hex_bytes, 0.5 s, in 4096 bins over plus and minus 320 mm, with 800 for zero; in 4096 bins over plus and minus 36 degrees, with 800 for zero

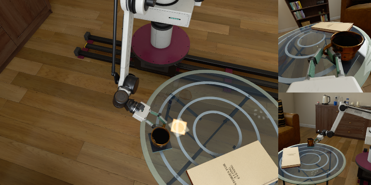R 98 893 348, 85 28 -44, -46 0 -89, 16. Base. Camera 954, -2 86 52, 100 3 0

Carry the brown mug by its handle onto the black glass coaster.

7FA800801800800800FFF800800800
